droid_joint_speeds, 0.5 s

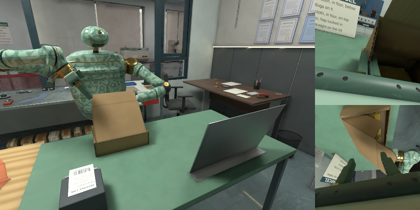R joints 117 44 -97 101 -83 73 -58, 511 -100 265, 12 54 -83, -99 2 -13, 61. L joints 65 41 -98 128 0 -107 133, 507 137 122, 100 -3 -9, -3 -100 2, 2. Torso joints 309. Base. Camera 1273 -130 475, -84 42 -34, 45 90 1

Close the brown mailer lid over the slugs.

[0.05, -0.60, 0.01, -0.21, -0.17, -0.04, 0.44, 0.41, 0.00, 0.00, 0.00, 0.00, 0.00, 0.00, 0.00, 1.00, 0.000, 0.000, 0.000, 0.000]
